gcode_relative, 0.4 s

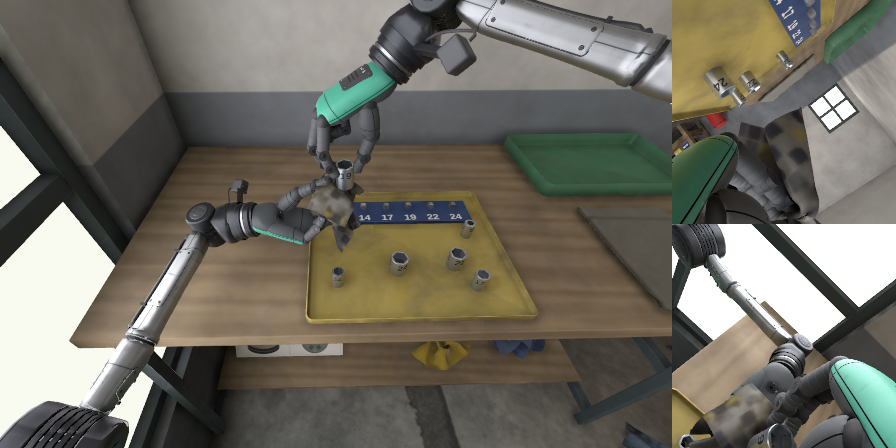R 505 -16 237, 1 0 -100, -14 99 0, 18, tips 16 27 124, 23 60 125, 6 60 125, -10 43 56, -22 42 51. L 514 5 192, -2 -67 74, 1 74 67, 0, tips 13 -37 125, 19 -51 126, 3 -49 125, -12 -47 122, -28 -49 109. Base. Head -1 39. Camera 128 0 489, 71 -1 -70, -1 -100 0

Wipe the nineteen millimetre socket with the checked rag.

T1 G91 G1 X1.3 Y0.5 Z1.1 A0.0 B0.4 C-41.3 S2.9
T2 G91 G1 X-1.9 Y1.8 Z-0.6 A-0.1 B0.3 C6.6 S0.0
